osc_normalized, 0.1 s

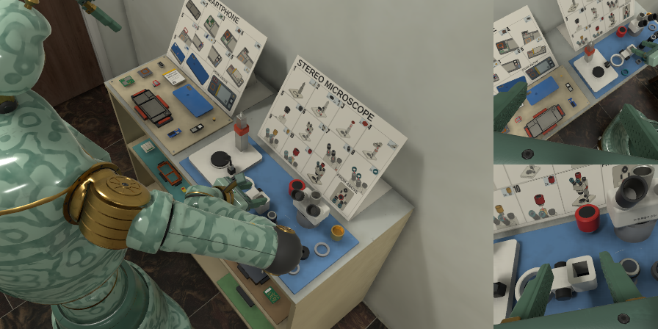R 437 -253 100, 80 -20 -57, -25 -97 0, 56. L 453 175 496, 40 -46 -79, -85 -50 -14, 110. Base. Camera -123 -657 1139, 48 37 -80, 61 -79 0

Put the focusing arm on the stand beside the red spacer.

[0.027, -0.008, -0.054, 0.000, 0.000, 0.000, -0.01, 0.000, 0.000, 0.000, 0.000, 0.000, 0.000, -1.00, 0.000, 0.000, 0.000]
